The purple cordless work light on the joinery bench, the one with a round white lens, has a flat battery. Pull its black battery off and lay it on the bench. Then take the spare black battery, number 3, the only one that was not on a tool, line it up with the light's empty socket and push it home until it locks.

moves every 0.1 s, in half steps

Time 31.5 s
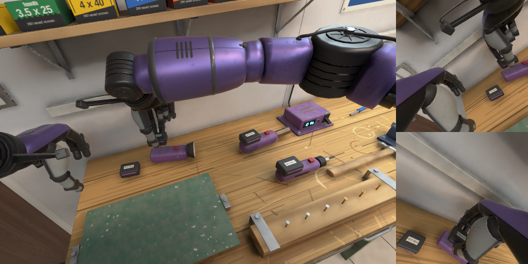C540 R448614391503600497497504600046t526545717i541616719m511617719r483576598l461573589e573537347 L395607349495598517530517406101t526482718i542355719m511355719r483430615l463432604e352559195

R481526495508504506500
R501518502
R506508501
R503500497
hold
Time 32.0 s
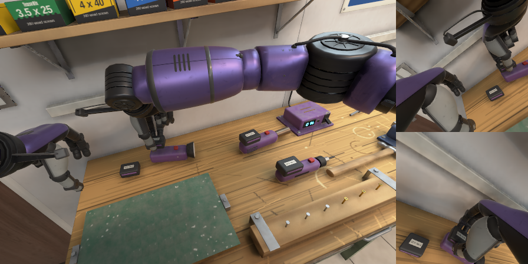C540 R447618391500600500498500600046t526545717i541616719m511617719r483576598l461573589e572540346 L395607349495598517530517406101t526482718i541355719m511355719r483430615l463432604e352559195

hold
hold
hold
hold
hold
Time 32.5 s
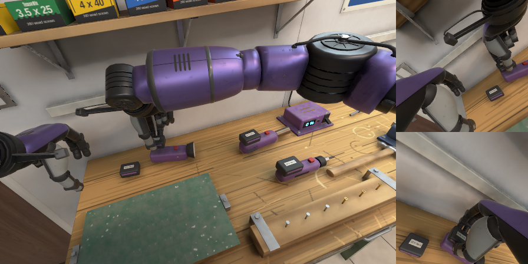C540 R447618391500600500498500600046t526545717i541616719m511617719r483576598l461573589e572540346 L395607349495598517530517406101t526482718i542355719m511355719r483430615l463432604e352559195

R506510495
R506524492e493542501
R505530493e493552501
R505524496e492548499
R503516497
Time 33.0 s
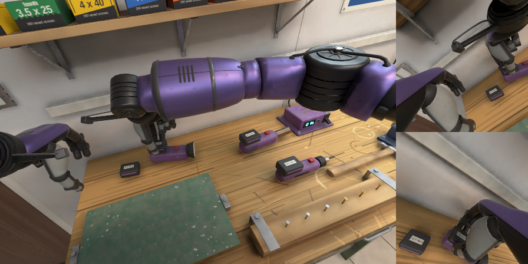C540 R448624390500600500498500600046t526545717i541616719m511617719r483576598l461573589e572546348 L395607349495598517530517406101t526482718i541355719m511355719r483430615l463432604e352559195

R503512497
R503512497
R502520496
R503526497
R503530497
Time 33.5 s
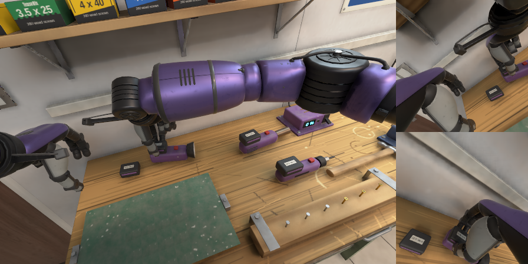C540 R448625390499600500498500600045t526545717i541616719m511616719r483576598l461573589e573547348 L395607349495598517530518406101t526482718i541355719m511355719r483430615l463432604e352559195

R503530497
hold
R503520497
R503510497
R503502497
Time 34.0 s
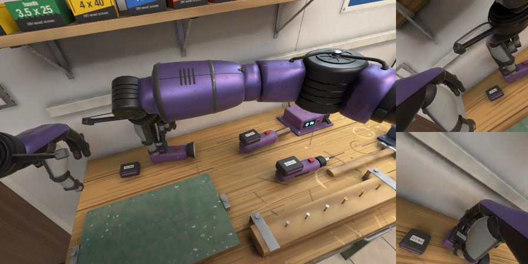C540 R448625390500600500498500600045t526544717i541616719m511616719r483576598l461573589e573548348 L395607349495598517530517406101t526482718i541355719m511355719r483430615l463432604e352559195

R502494496
R502486496
R503480497
R502480499
hold
